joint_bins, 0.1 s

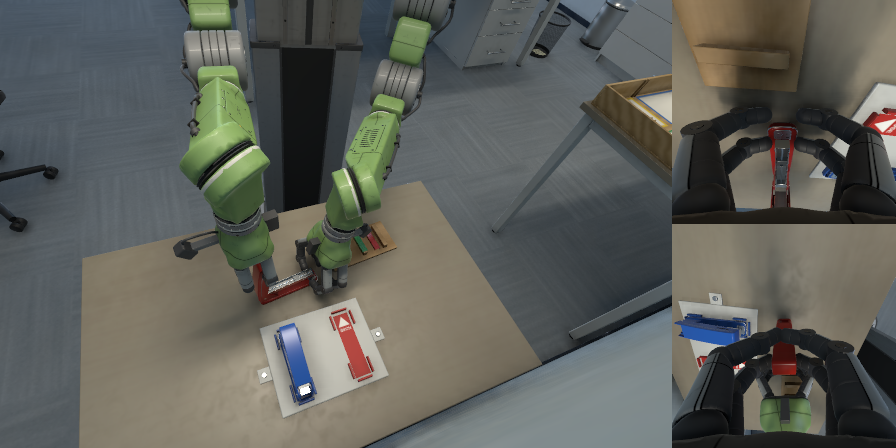R joints -6 -15 68 54 129 137 -66, 494 -149 129, 0 2 -100, -94 -35 0, 0, tips 19 -7 141, 18 3 139, -18 18 146, -18 -19 146. L joints -26 -6 30 73 156 105 14, 452 -29 6, 9 -22 -97, 94 35 1, 23, tips 18 19 130, 18 -20 130, -18 -20 131, -18 19 131. Torso joints 751. Base. Camera 782 -106 669, -56 17 -81, 15 98 11

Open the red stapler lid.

133 131 126 126 129 126 125 0 128 123 130 128 135 132 128 135 133 128 121 133 128 128 128 128 128 128 128 46 128 128 128 128 128 128 128 128 128 128 128 128 128 128 128 128
